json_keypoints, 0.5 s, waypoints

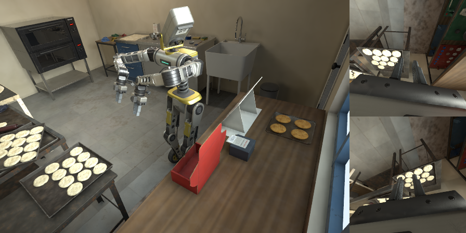R 435 -183 200, 42 1 -91, -2 100 -1, 25. L 429 59 200, 42 2 -91, -3 100 1, 25. Base. Camera 855 1028 865, -49 -65 -57, -76 65 -9
{"right": {"points": [384.0, -183.7, 309.4, 435.1, -205.6, 200.6, 433.9, -160.4, 200.4]}, "left": {"points": [378.9, 56.3, 308.9, 428.2, 81.0, 200.0, 429.3, 36.4, 199.6]}, "base": [0.0, 0.0, 0.000]}

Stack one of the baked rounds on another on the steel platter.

{"right": {"points": [384.3, -183.6, 309.3, 435.3, -205.5, 200.5, 434.2, -160.4, 200.3]}, "left": {"points": [379.1, 56.3, 308.7, 428.4, 81.0, 199.8, 429.5, 36.5, 199.4]}, "base": [-14.2, 0.0, -0.004]}
